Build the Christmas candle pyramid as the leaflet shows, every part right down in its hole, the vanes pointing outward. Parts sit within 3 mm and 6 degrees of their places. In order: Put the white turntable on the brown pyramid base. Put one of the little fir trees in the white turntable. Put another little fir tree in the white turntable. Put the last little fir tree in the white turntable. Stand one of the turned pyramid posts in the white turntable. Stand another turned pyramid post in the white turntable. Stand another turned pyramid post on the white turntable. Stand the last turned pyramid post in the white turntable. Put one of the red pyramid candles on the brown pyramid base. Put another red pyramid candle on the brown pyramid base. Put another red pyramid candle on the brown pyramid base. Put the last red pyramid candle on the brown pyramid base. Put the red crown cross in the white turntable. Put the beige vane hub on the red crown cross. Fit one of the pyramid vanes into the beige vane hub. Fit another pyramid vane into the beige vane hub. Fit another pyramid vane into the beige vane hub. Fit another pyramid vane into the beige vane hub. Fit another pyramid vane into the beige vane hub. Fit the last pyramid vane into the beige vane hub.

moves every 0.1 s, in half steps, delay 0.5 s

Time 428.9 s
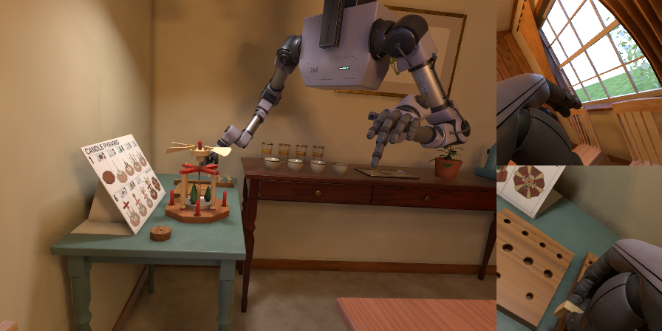C511 R456574583501600495400500493004t515536624i521555625m505556625r488541558l473539553e529477631 L571513396454579460539558571096t515512623i526395624m505394625r484394622l460398603e668502478

R501438413503500500500
R499438412507498499500
R500438409509498498500
R501438408509498498500
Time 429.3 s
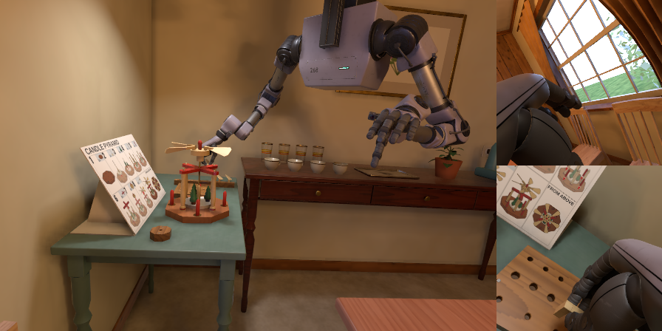C511 R456561565501600495400500493004t515536624i521555625m505556625r488542556l472539552e528481628 L571513396454579460539558571096t515512623i526395624m505394625r484394622l460398603e668502478

R501440408509500498500
R501442408509500498500
R501442408
R501444410
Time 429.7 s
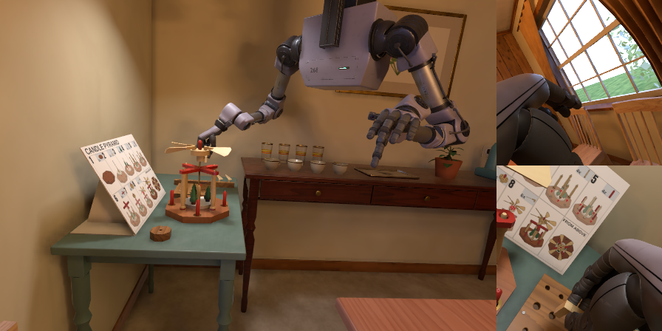C511 R456548547501600499400501492004t515536624i521555625m505556625r488542556l472540551e534499612 L571513396455579460539559571096t515512623i526395624m505394625r484394622l460398603e668503478

R500450416
R502458428
R502474445
R501496469
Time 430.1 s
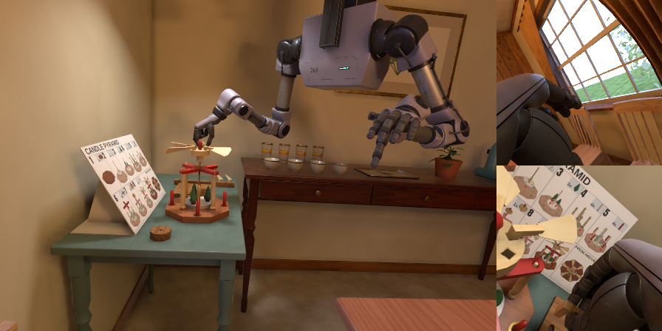C511 R457535527502600503400502492004t515536624i521555625m505556625r488542556l472540551e539518575 L571513395455579459539559571096t515512623i526395624m505394625r484394622l460398603e668503478

R500508487
R499506496
hold
hold
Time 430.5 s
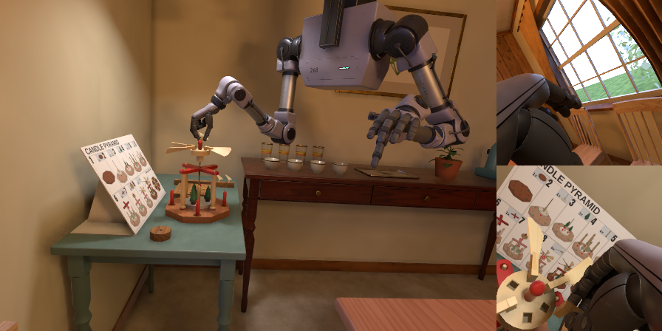C511 R457526512502600504400502492004t515536624i521555625m505556625r488542556l472540551e540519546 L571513395454579459539559571096t515512623i526395624m505394625r484394622l460398603e668503478

hold
hold
hold
R500502503499500498500
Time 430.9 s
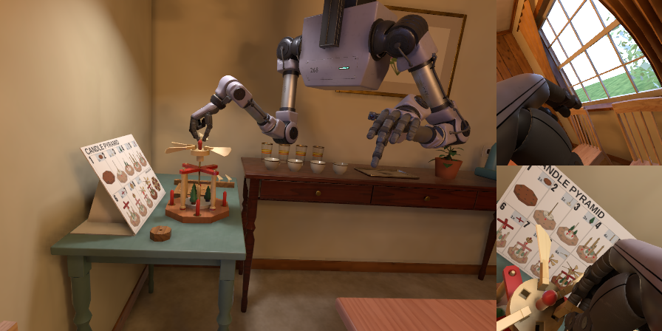C511 R457527510502600504400502492004t515536624i521555625m505556625r488542556l472540551e541519544 L571513396454579460539558571096t515512623i526395624m505394625r484394622l460398603e668502478

R498506504498500497500
R498506507496500495500
R497506505496500495500
R498508504
R501512502
R503512500
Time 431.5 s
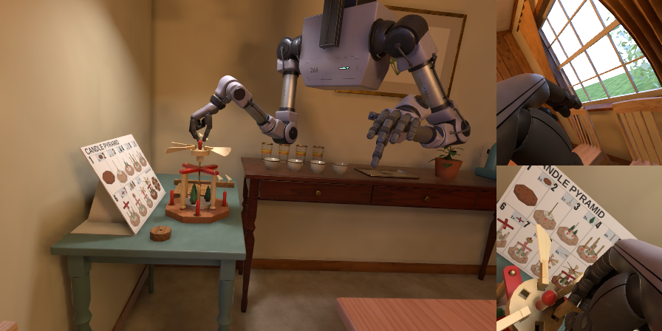C511 R457528511503600503400503492004t515536624i521555625m505556625r488542556l472540551e540519546 L571513396454579460539558571096t515512623i526395624m505394625r484394622l460398603e668502478

R500512500
R497512500498496501500
R497510500498492501500
R497510500500490500500
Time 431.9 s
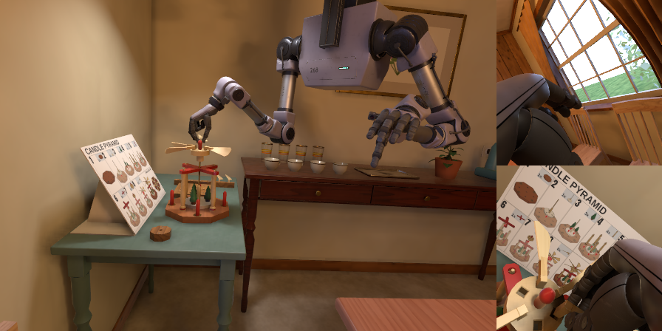C511 R456529511505600501400505492004t515536624i521555625m505556625r488542556l472540551e539519549 L571513396454579460539558571096t515512623i526395624m505394625r484394622l460398603e668502478

R497510500500488500500
R499508498
hold
R500500500
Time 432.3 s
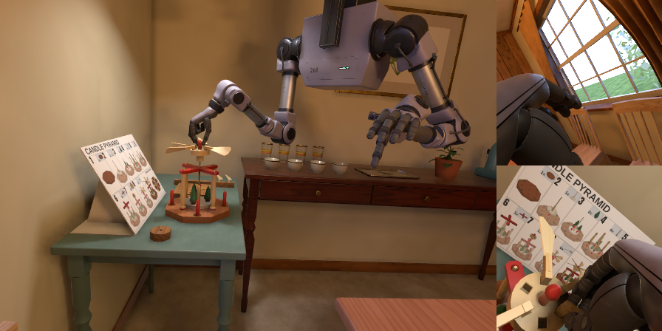C511 R456532511505600501401505488004t515536624i521555625m505556625r488542556l472540551e540520551 L571513396454579460539558571096t515512623i526395624m505394625r484394622l460398603e668502478

hold
hold
hold
Rt501508498i500495499m500497499
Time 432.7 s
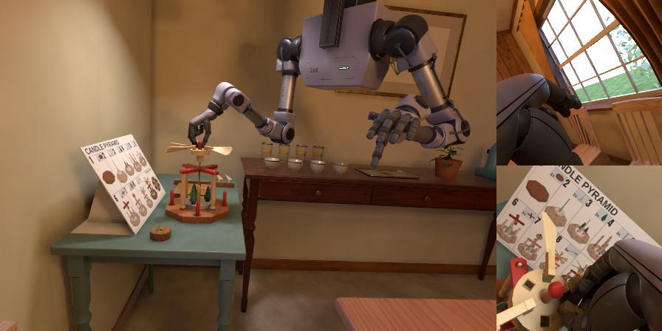C511 R456533511505600501401505484004t515536624i521555625m505556625r488542556l472540551e539520553 L571513396454579460539558571096t515512623i526395624m505394625r484394622l460398603e668502478

Rt500501500i500499500m500499500
Rt500499500i500501500m500501500
hold
Rt500500499i500501499m500501499
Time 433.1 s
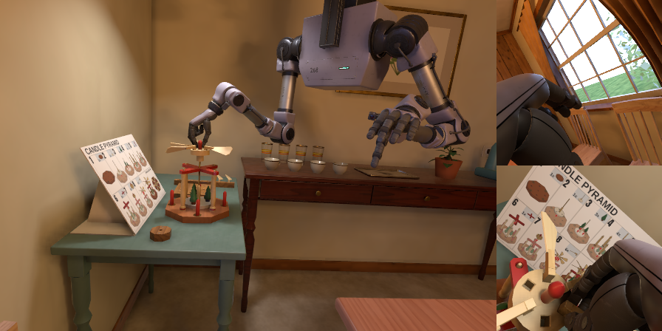C511 R456533511505600501401505484004t515536624i521555625m505556625r488542556l472540551e539520553 L571513396454579460539558571096t515512623i526395624m505394625r484394622l460398603e668502478

Rt500499500i500501500m500501500
Rt500496500i500504500m500504500
Rt500495500i501506500m500506500r500499504l500499503
Rt501497500m500505500r500498506l501498505
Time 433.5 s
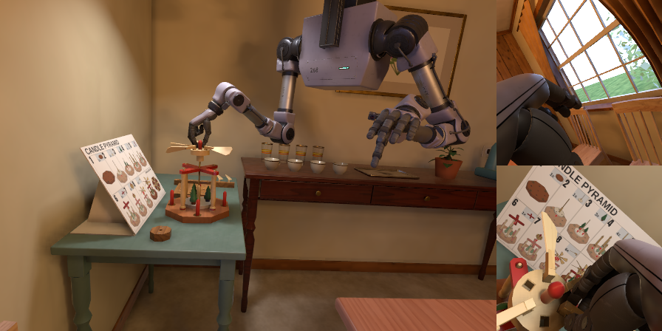C511 R456533511505600501401505484008t514534624i521557625m505557625r488542556l472540551e539520553 L571513396454579460539558571096t515512623i526395624m505394625r484394622l460398603e668502478

Rr500498507l501498506
R500492500500498500500r500499505
R500474500500492500500r500500504l500500503
R504462505500484500500
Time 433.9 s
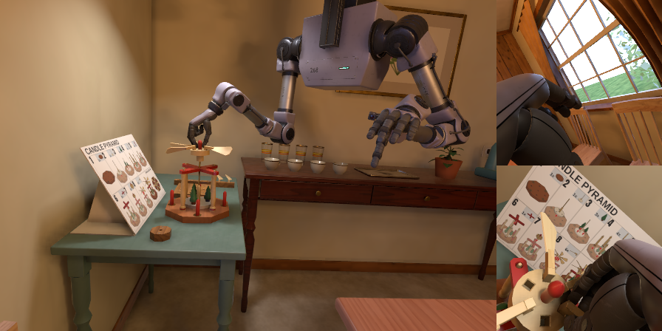C511 R456533511505600501401505484015t514531624i522561625m505561625r488542557l472540552e539520553 L571513396454579460539558571096t515512623i526395624m505394625r484394622l460398603e668502478

R514464515500474500500i500501500
R527478525500464500500
R535496531500460500500
R533512533500462500500
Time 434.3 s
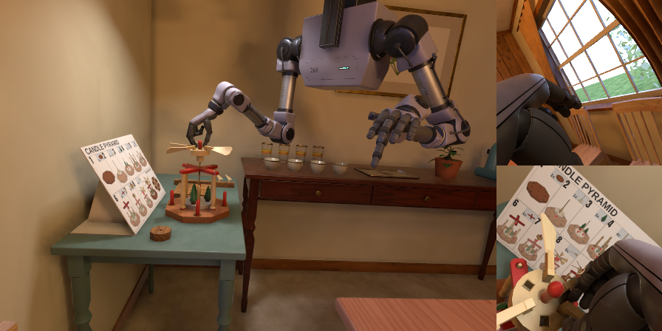C511 R456531511505600501402505481019t515530624i522563625m505564625r489540564l473538558e538520553 L571513396454579460539558571096t515512623i526395624m505394625r484394622l460398603e668502478

R531522534500462500500
R531528534500460500500
R530530532500460500500
R530530532500460500500
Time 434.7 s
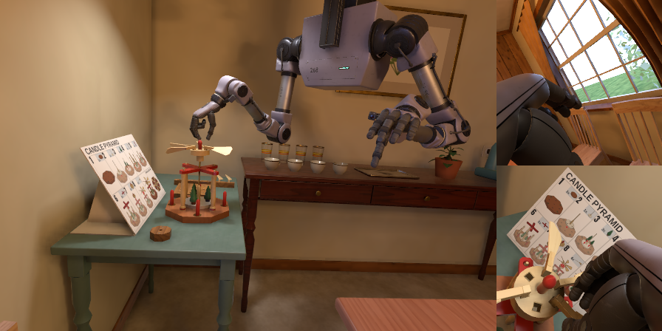C511 R460526516503600503409504459019t515530624i522564625m505564625r489540566l473538559e536519566 L571513396454579460539558571096t515512623i526395624m505394625r484394622l460398603e669502478

R527532532497462500500
R526534533497462500500
R524534534499462498500
R523536533500460500500
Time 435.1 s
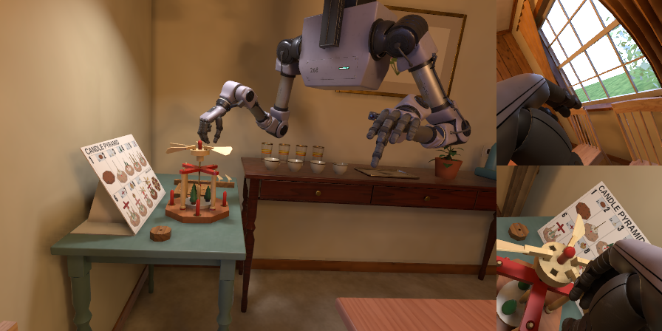C511 R467531523502600504424504435019t515530624i522564625m505564625r489540566l473538559e535512592 L571513396454579460539558571096t515512623i526395624m505394625r484394622l460398603e669502478

R520536532498460501500
R519538534497462500500
R516536536497462500500
R513538536498462501500
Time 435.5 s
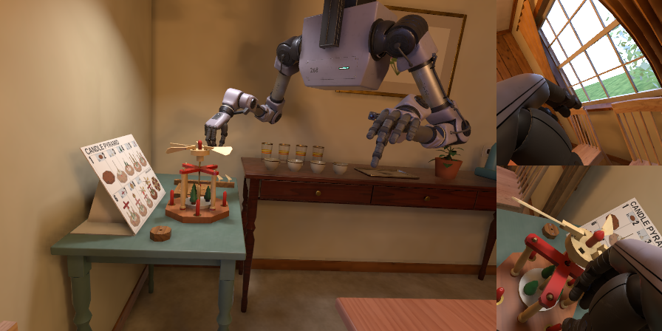C511 R472538529500600505445504417019t515530624i522564625m505564625r489540566l473538559e527494617 L571513396454579460539558571096t515512623i526395624m505394625r484394622l460398603e669502478

R511538534500460500500
R511536534499462498500
R506534536497462500500
R505536539498462501500
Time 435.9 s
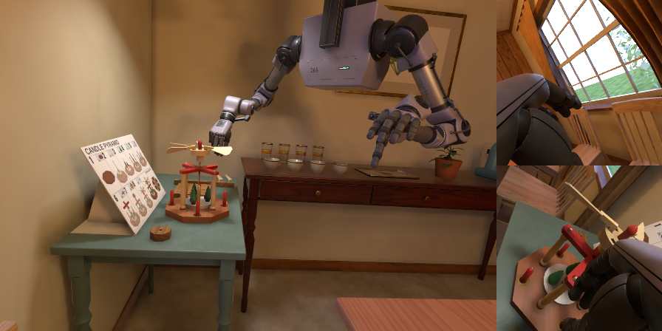C511 R476545536498600504470503405019t515530624i522564625m505564625r489540566l473538559e516473629 L571513396454579460539558571096t515512623i526395624m505394625r484394622l460398603e669502478

R505538539500460500500
R504536538500460500500
R502532539500460500500
R501532540500462500500
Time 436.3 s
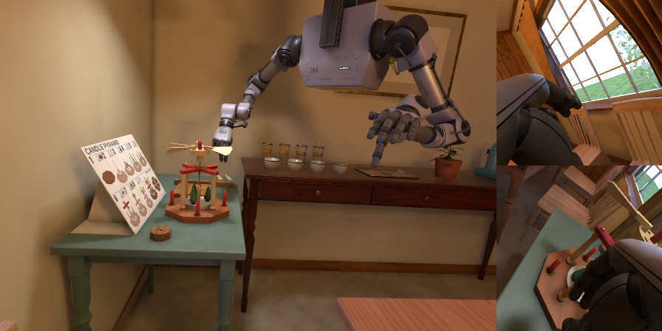C511 R478553544497600502498502400019t515530624i522564625m505564625r489540566l473538559e505461631 L571513396454579460539558571096t515512623i526395624m505394625r484394622l460398603e669502478

R501532540500460500500
R501530540500460500500
R502528542499462498500
R500528543499462498500
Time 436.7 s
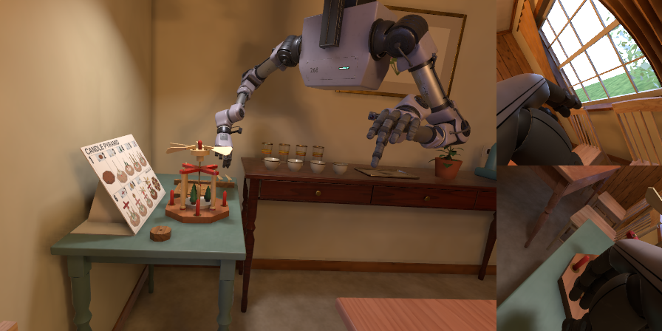C511 R479562553496600501530502405019t515530624i522564625m505564625r489540566l473538559e500458629 L571513396454579460539558571096t515512623i526395624m505394625r484394622l460398603e668502478

R500528543500460500500
R500526543500460500500
R500524546500462500500
R500524548500460500500
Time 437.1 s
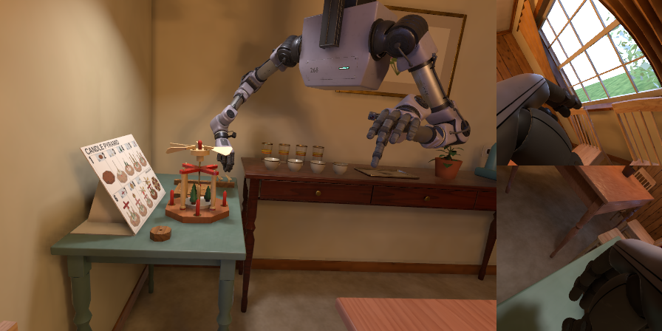C511 R479567561495600499552501415019t515530624i522564625m505564625r489540566l473538559e502463628 L571513396454579460539558571096t515512623i526395624m505394625r484394622l460398603e668502478

R501524547500460500500
R500522546500462500500
R501520547502462499500
R501520550502462499500
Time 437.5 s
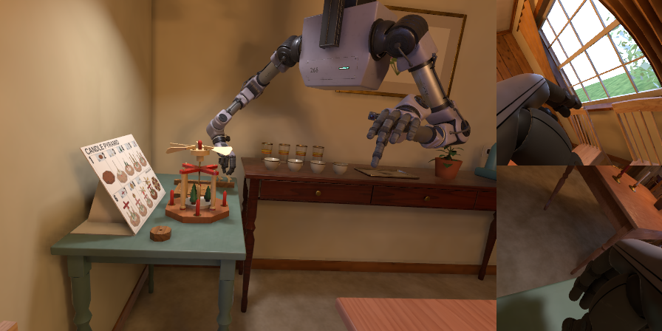C511 R480573570496600496574500433019t515530624i522564625m505564625r489540566l473538559e505471626 L571513396454579460539558571096t515512623i526395624m505394625r484394622l460398603e668502478

R501520547500462500500
R503520549500460500500
R503518549500460500500
R501518547501462502500
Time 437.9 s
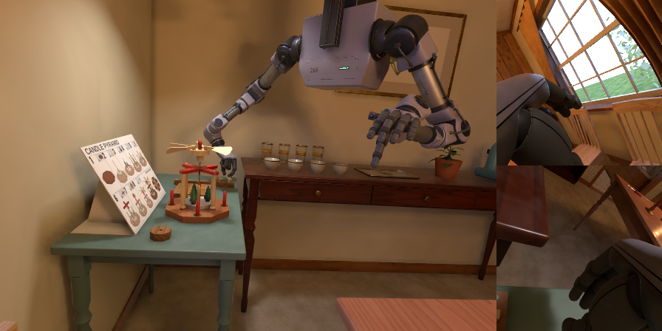C511 R480577580498600495590500457019t515530624i522564625m505564625r489540566l473538559e508477624 L571513396454579460539558571096t515512623i526395624m505394625r484394622l460398603e668502478

R501520547502462499500
R502522539502468499500
R502526522501480502500
R501526507501490502500
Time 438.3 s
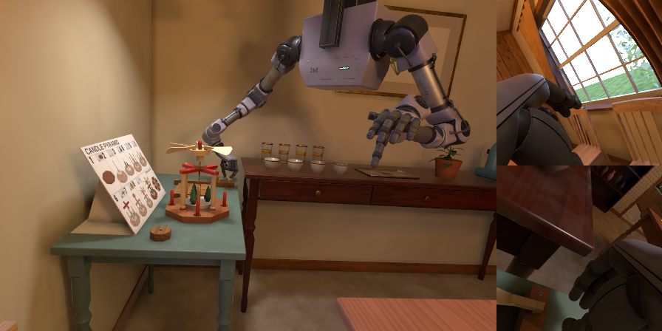C511 R481582590500600493599499484019t515530624i522564625m505564625r489540566l473538559e511482621 L571513396454579460539558571096t515512623i526395624m505394625r484394622l460398603e668502478

R500516500
hold
hold
hold
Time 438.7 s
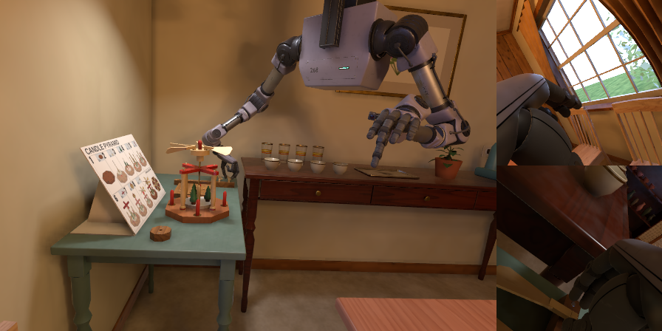C511 R481586598501600494600499506019t515530624i522564625m505564625r489540566l473538559e514488618 L571513396454579460539558571096t515512623i526395624m505394625r484394622l460398603e668502478

hold
hold
hold
R499500498
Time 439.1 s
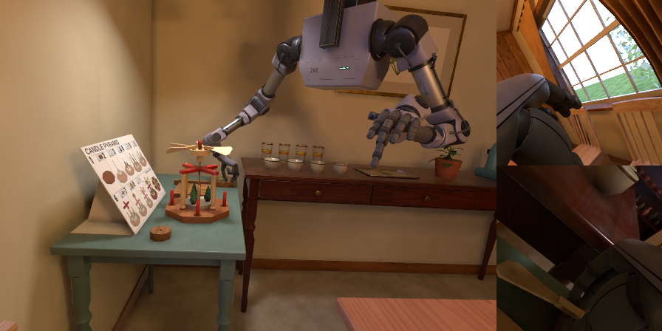C511 R481588598501600494600499508019t515530624i522564625m505564625r489540566l473538559e515490616 L571513396454579460539558571096t515512623i526395624m505394625r484394622l460398603e668502478

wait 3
Rt500502500i500499500m500498500
Rt500504500i500496500m500496500
Rm500496500
Rt500504500i500496500m500496500
Rt500503500i500496500m500496500
Rt500503500i500496500m500495500
Rt500503500i500496500m500495500
Rt500499500i500496500m500501500
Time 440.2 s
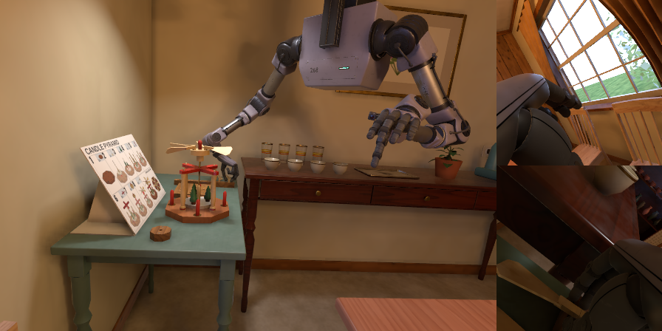C511 R481588598501600494600499508014t515532624i522562625m505561625r489540566l473538559e515490616 L571513396454579460539558571096t515512623i526395624m505394625r484394622l460398603e668502478

Rt500502499i500499500m500498499
Rt501508498i500498499m500496498r500500499l500500499
Rt501513496i500496498m500493497r500500497l500500497
Rt501515495i500494497m500492496
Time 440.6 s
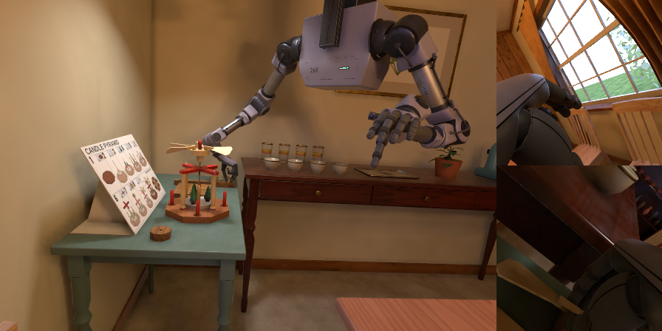C511 R481588598501600494600499508007t515535624i521557625m505557626r489540566l473538559e515490616 L571513396454579460539558571096t515512623i526395624m505394625r484394622l460398603e668502478

R498494501i499493497r500500497l500500498
R500476503r500500497l500500498
R494462499500504500500t502513496l500500498
R485458487500510500500m500492497r500500497l500500498
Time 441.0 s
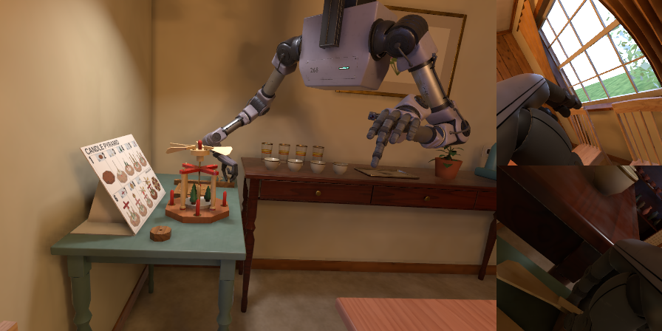C511 R481588598501600494600499508006t515536624i521557625m505556625r489540565l473538558e515490616 L571513396454579460539558571096t515512623i526395624m505394625r484394622l460398603e668502478

R470456468500520500500
R457448452500528500500m500493497r500501497l500501498
R447438442500534500500
R444432438500536500500
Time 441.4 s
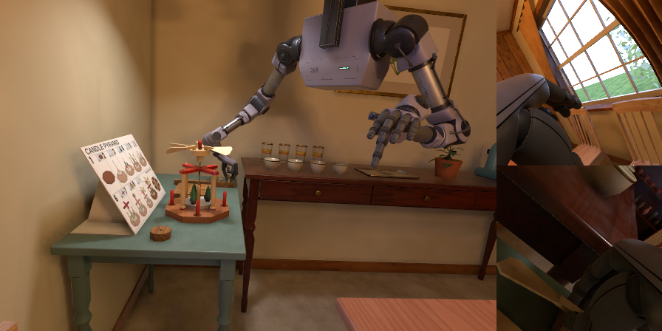C511 R481585598501600494600499508004t515537624i521556625m505556625r489540561l473538555e513486620 L571513396454579460539558571096t515512623i526395624m505394625r484394622l460398603e668502478

R441432437500538500500r500501499l500501499
R438430434500540500500
R440432436500540500500
R440432433500540500500
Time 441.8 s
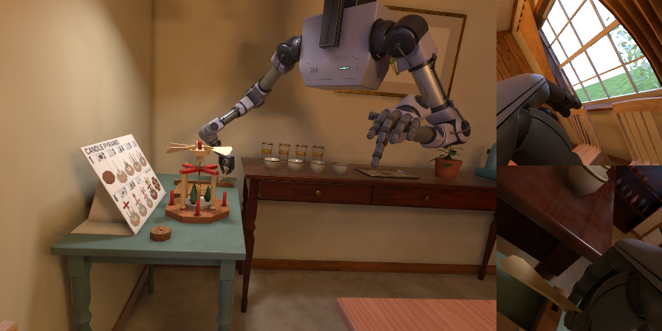C511 R472573589499600495599500488004t516537624i521556625m505555625r488541557l473539553e504477622 L571513396454579460539558571096t515512623i526395624m505394625r484394622l460398603e668502478

R441434434499538498500
R441432434499538498500
R444432432500538500500
R451434427500538500500
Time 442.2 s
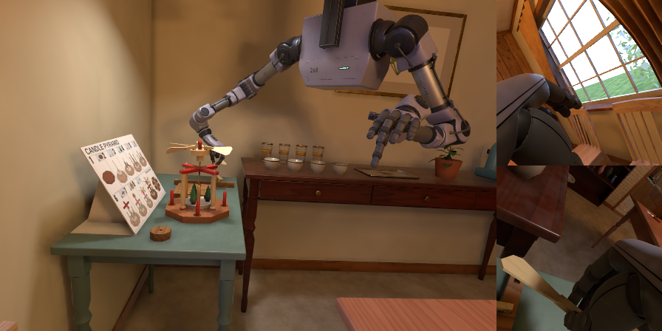C511 R461560577498600496593501464004t516537624i521556625m505555625r488542556l472540552e493467620 L571513396454579460539558571096t515512623i526395624m505394625r484394622l460398603e668502478

R463436420500538500500
R478438413500538500500
R491440408500540500500
R505446405500538500500
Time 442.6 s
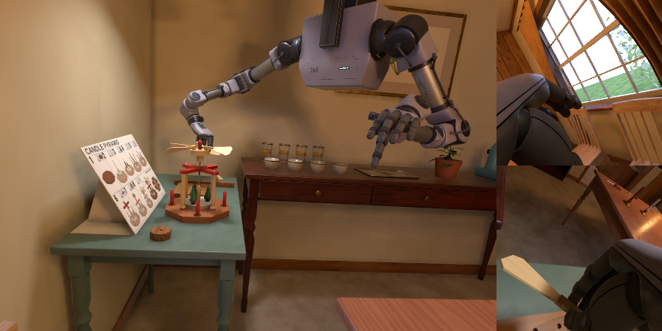C511 R447544561498600498578500437004t516537624i521556625m505555625r488542556l472540552e487463618 L571513396454579460539558571096t515512623i526395624m505394625r484394622l460398603e668502478

R515452405500538500500
R522454402500538500500t500513496r500501499l500501499
R522458412499534498500
R521466426499530498500
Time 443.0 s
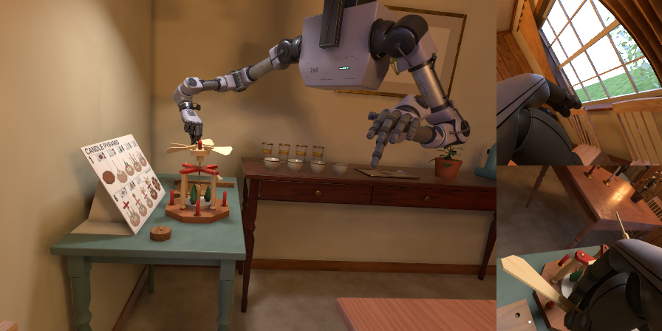C511 R442532546497600499560501420004t516537624i521556625m505555625r488542556l472540552e484463615 L571513396454579460539558571096t515512623i526395624m505394625r484394622l460398603e668502478

R515476448500522500500
R507490474
hold
R500500500
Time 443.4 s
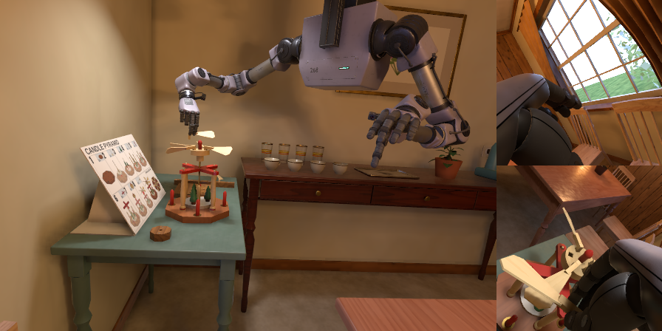C511 R445522526497600500536501407004t515537624i521556625m505555625r488543556l472540551e485473610 L571513396454579460539558571096t515512623i526395624m505394625r484394622l460398603e668502478

hold
B500502498
B500510492
B499524483
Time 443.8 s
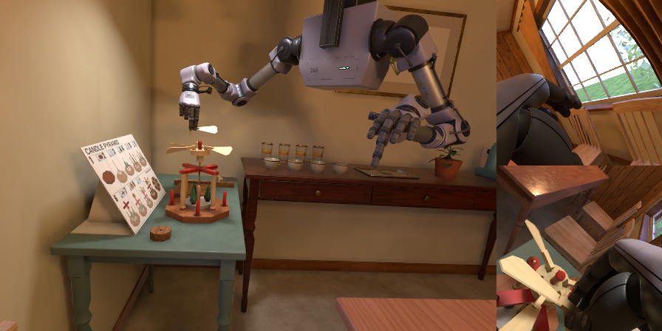C511 R448517517498600501524501403004t515537624i521556625m505555625r488543555l472540551e487481604 L571513395454579460539558571096t515512623i526395624m505394625r484394622l460398603e668502478

B497538473
B497549465
B497556459
B497561455
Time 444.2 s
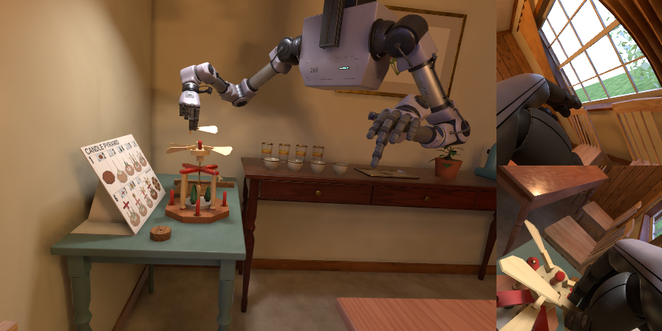C511 R448517517498600501524501403004t515537624i521556625m505555625r488543555l472540551e488481604 L571513395454579460539558571096t515512623i526395624m505394625r484394622l460398603e669502476

B497564453
B497561456
B497554460
B498544467
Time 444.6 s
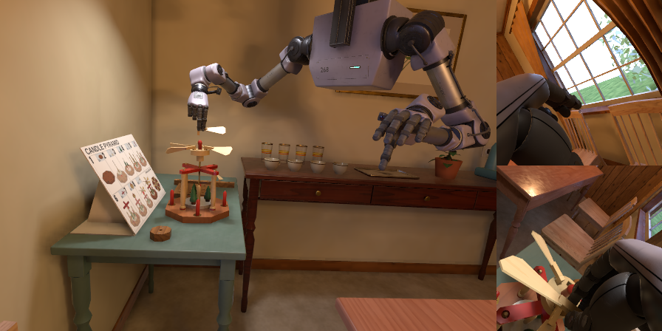C511 R460518517498600501516501401004t515537624i521556625m505555625r488543555l472540551e510481600 L572513385451579464545558568096t515512623i526395624m505394625r484394622l460398603e677502455

B498532476
B499520485
hold
hold
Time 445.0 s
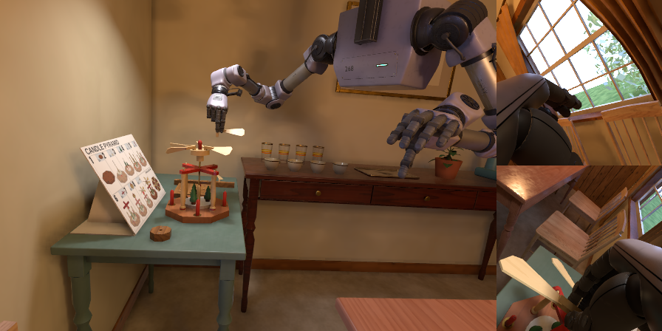C511 R479518515498600501503501400004t515537624i521556625m505555625r488543555l472540551e539481591 L572513369447579471554558561096t515512623i526395624m505394625r484394622l460398603e686502425

hold
hold
hold
hold
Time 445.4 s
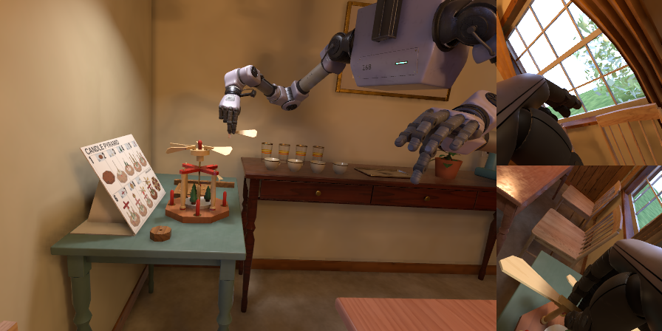C511 R487518513498600501496501400004t515537624i521556625m505555625r488543555l472540551e549481586 L572513361445579474557558557096t515512623i526395624m505394625r484394622l460398603e688502414

R488502491500516500500
R476506483502532499500
R471506479502538499500
R470506481500538500500
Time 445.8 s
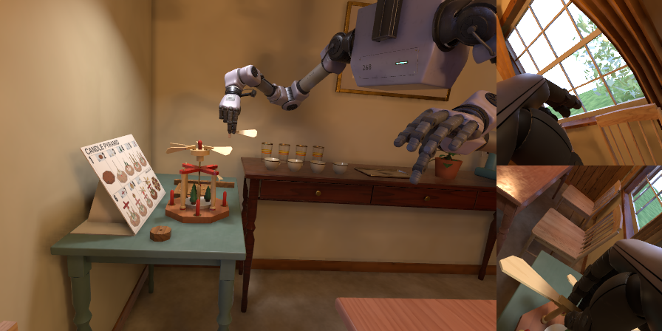C511 R487518513498600501496501400004t515537624i521556625m505555625r488543555l472540551e549481587 L571513362445579474557558558096t515512623i526395624m505394625r484394622l460398603e688502414

R470506481500538500500
R471506479502538499500
R471506479502538499500
R471506479502538499500
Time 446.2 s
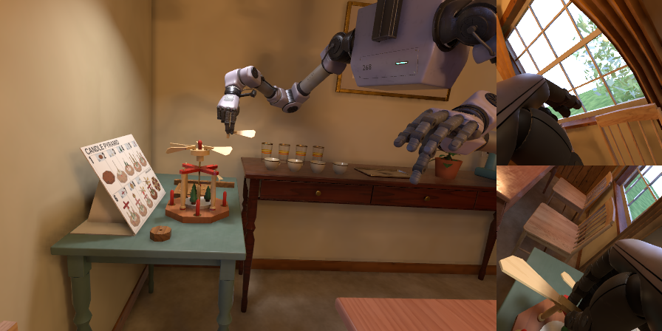C511 R483518511499600502482502402004t515537624i521556625m505555625r488543555l472540551e549488581 L571513362445579474557558558096t515512623i526395624m505394625r484394622l460398603e688502414

R471508479502538499500
R471506479501538502500
R471506479501538502500
R470508481502540499500
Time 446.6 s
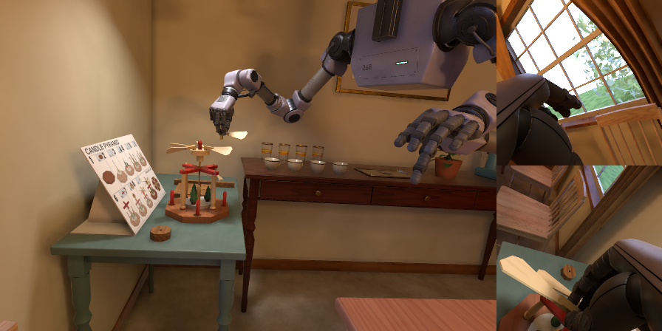C511 R477519507501600502456502410004t515537624i521556625m505555625r488543555l472540551e550499568 L571513362445579474557558557096t515512623i526395624m505394625r484394622l460398603e688502414

R468506479502538499500
R470506481502538499500
R471508479502538499500
R471508479502538499500t501514495i500494498
